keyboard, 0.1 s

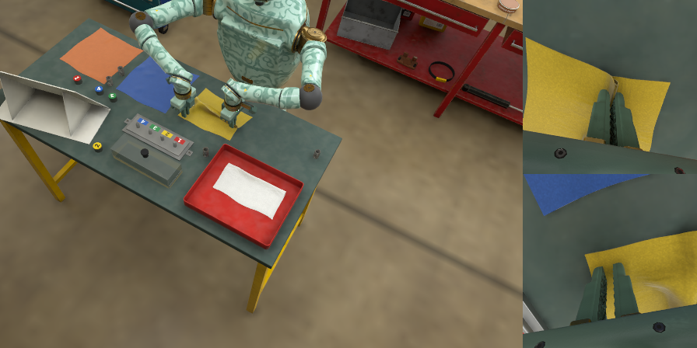R -197 1407 1135, 1 100 1, 54 -1 84, 10. L 4 1395 1082, 1 100 2, -52 2 -85, 3. Base. Camera 2271, 8 85 52, 100 -9 0

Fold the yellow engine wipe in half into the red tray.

R> a3 s5 L> a1 f1 s2 x2
